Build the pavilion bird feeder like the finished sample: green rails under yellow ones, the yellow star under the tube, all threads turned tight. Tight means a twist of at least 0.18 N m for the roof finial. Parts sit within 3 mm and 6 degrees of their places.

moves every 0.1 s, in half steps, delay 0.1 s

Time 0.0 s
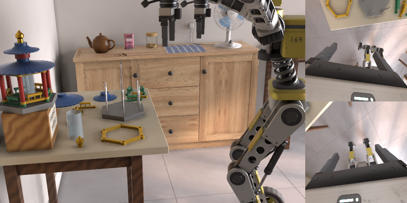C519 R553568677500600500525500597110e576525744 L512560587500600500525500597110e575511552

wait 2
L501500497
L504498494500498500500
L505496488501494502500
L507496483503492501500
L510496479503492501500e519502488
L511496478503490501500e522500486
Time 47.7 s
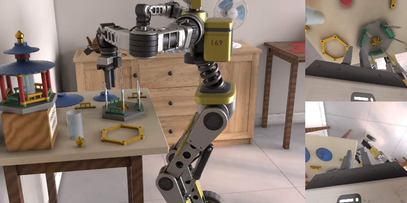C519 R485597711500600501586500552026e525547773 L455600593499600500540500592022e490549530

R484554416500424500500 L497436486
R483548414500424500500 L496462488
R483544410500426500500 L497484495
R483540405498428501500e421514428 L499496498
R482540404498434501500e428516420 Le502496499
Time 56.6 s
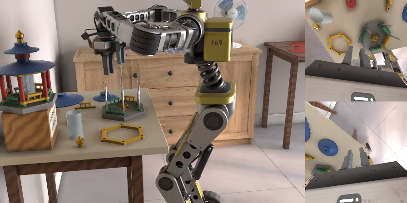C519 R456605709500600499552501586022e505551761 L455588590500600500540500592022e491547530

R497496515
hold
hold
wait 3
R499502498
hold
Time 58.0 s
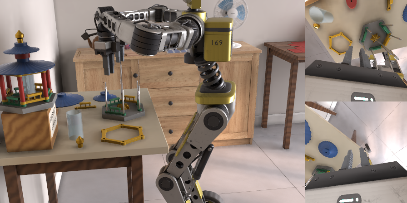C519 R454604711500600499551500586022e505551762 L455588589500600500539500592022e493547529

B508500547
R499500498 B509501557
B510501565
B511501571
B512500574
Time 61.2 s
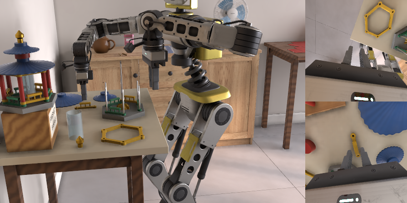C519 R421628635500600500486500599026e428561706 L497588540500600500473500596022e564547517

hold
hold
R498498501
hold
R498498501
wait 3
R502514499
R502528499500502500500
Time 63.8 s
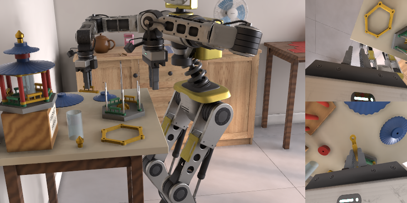C519 R428612630500600500537500593011e427556702 L498588540500600500473500596022e564547517

R547446465500588500500
R549446464500586500500
R549448464499582498500
R547454465499576498500
R540472468500562500500
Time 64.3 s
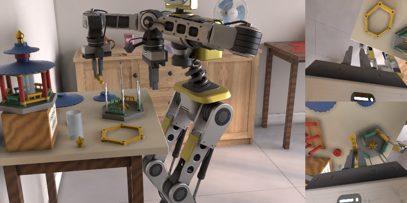C519 R441598620500600500592500539011e426549692 L497588540500600500473500596022e564547517

R532494475500546500500
R520514486500526500500
R508522494
R502516499
R500506500
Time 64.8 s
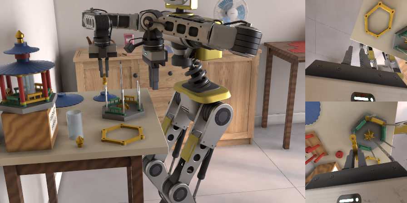C519 R447598615500600500599500512011e426547684 L497588540500600500473500596022e564547517

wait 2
R498502501
R499506503
R502510504
R502512504
R501512502
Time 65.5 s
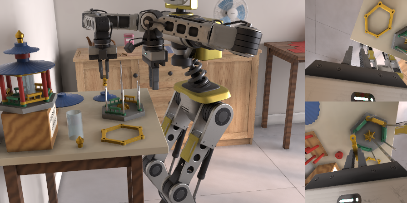C519 R447600616500600500599500512011e426548685 L497588540500600500473500596022e564547517

R500512500
R500512500
R500512500
hold
hold
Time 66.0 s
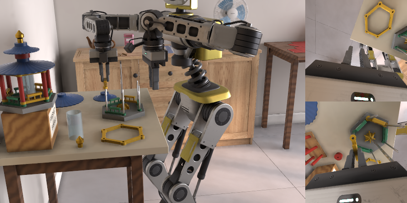C519 R447603616500600500599500512011e426550685 L498588540500600500473500596022e564547517

R500500500
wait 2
R500510500
R500522500
R500546500
R500570500
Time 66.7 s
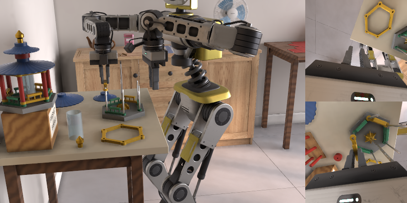C519 R447606616500600500599500512011e426551685 L498588540500600500473500596022e564547517

R498580501
R498576501
R500556500
R500536500
R500520500
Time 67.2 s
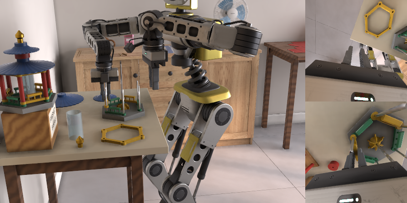C519 R447624616500600500599500512011e427561684 L497588540500600500473500596022e564547517

R500510500500500500511
hold
hold
hold
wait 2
R500486500e498484501
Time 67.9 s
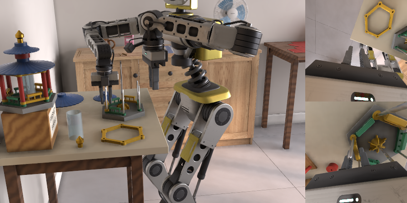C519 R447627616500600500599500512022e427562684 L498588540500600500473500596022e564547517

R496472500
R475458504
R449454510499500503500
R418464519499500507500
R397480528500500509500
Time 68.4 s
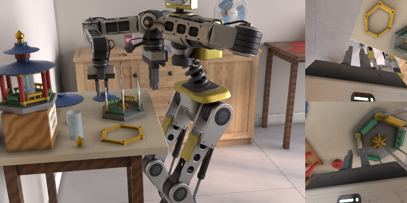C519 R441619617499600500599501512022e426557687 L498588540500600500473500596022e564547517

R387492533498500510500
R388498539499498512500
R390500545498498514500
R392500548498498514500
R395502553498498514500
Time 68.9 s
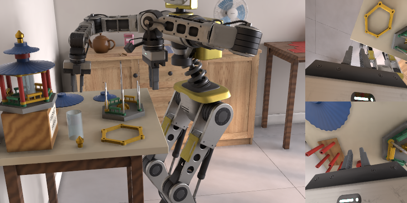C519 R412616626489599499599511513022e427555698 L498588540500600500473500596022e564547517

R397502557498498514504
R398502561497498517500
R400502564497500517500
R403502570498500514500
R407502572497498513500
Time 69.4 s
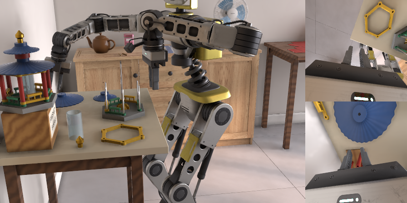C519 R384617642476597496596525514026e429555709 L498588540500600500473500596022e564547517

R411504577497498513500e506498526
R415506579499500512500
R420512581499500512500
R431520580498498510500
R447532567
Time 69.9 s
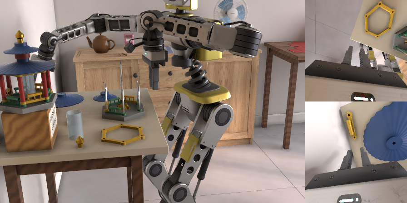C519 R360618663465594494593535514026e431556715 L498588540500600500473500596022e564547517

R464538548
R481536525
R492528511
R499514503
hold
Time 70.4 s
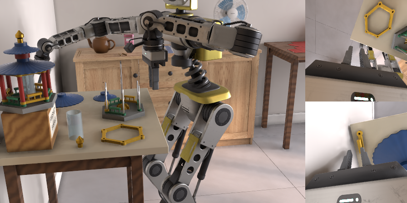C519 R351627674463593493592537515026e431561716 L497588540500600500473500596022e564547517

hold
hold
R500514500
R501526502
R501530502
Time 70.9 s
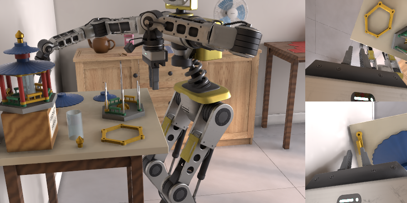C519 R351629675463593494592537515026e431562716 L498588540500600500473500596022e564547517

R500526500
R502516499
R500506500501502502474
R500502500
R500502500500500500500
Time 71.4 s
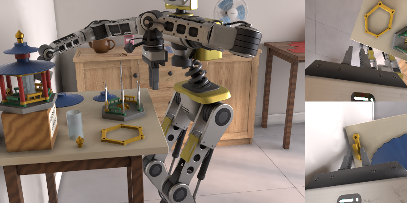C519 R351634675463593494591538515013e431564715 L497588540500600500473500596022e564547517

hold
R500500500
R502488499
R502470495
R509446478500502500500
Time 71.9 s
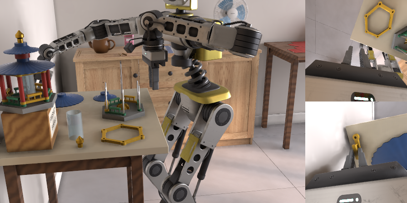C519 R352632675463593494591538515013e431564715 L497588540500600500473500596022e564547517

R520430456500506500500
R534432434500512500500
R545442417500518500500
R555452409502522499500
R562458410501524497500e487474457
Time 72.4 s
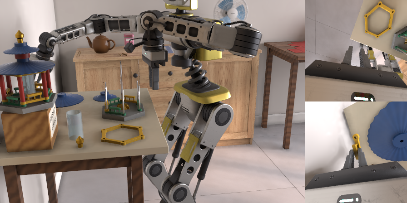C519 R360616659462592498592538505013e430557713 L497588540500600500473500596022e564547517

R568464414499526498500e488476454
R574468415498528501500e488482450
R578472420500530500500e490484445 Le503496501
R582474423500530500500e492484441
R586474427500530500500e495484437 Le497508499
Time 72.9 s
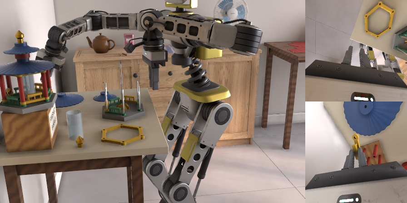C519 R380607636463593508591538481013e427551700 L498588540500600500473500596022e564546517

R591474431499530498500
R595476436499532498500
R597476439499532498500
R603476446500532500500
R605478451500530500500e514466435
